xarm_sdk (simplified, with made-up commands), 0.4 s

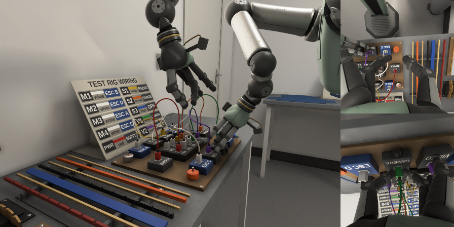R 403 9 53, 53 9 -84, -5 100 7, 13, tips 0 -12 142, 23 82 143, 0 18 147, -23 80 145. L 408 250 230, -35 -1 -94, 11 99 -5, 23, tips 0 21 145, 23 -102 129, 0 -19 147, -23 -103 129. Base. Camera 159 750 317, 51 -84 -21, -86 -52 0
right.set_servo_cartesian([403.0, 8.7, 52.6, 175.0, 32.0, -179.9])
right.set_gripper_position(85)
right.move_thumb(0.0, -12.4, 142.2)
right.move_index(23.0, 81.7, 143.4)
right.move_middle(0.0, 18.0, 146.7)
right.move_ring(-23.0, 79.9, 144.6)
left.set_servo_cartesian([407.7, 250.3, 230.4, -176.6, -20.4, 172.3])
left.set_gripper_position(157)
left.move_thumb(0.0, 21.4, 145.4)
left.move_index(23.0, -102.5, 129.4)
left.move_middle(0.0, -19.5, 147.0)
left.move_ring(-23.0, -102.8, 129.0)
base.move(0.0, 0.0, 0.0)

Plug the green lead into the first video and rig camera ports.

right.set_servo_cartesian([401.7, 7.7, 62.5, 175.1, 32.1, -179.9])
right.set_gripper_position(94)
right.move_thumb(0.0, -13.8, 142.3)
right.move_index(23.0, 82.1, 143.1)
right.move_middle(0.0, 17.4, 145.2)
right.move_ring(-23.0, 78.8, 144.6)
left.set_servo_cartesian([406.9, 250.3, 230.9, -176.6, -20.3, 172.3])
left.set_gripper_position(159)
left.move_thumb(0.0, 21.6, 145.3)
left.move_index(23.0, -102.5, 129.5)
left.move_middle(0.0, -19.6, 147.0)
left.move_ring(-23.0, -102.8, 129.2)
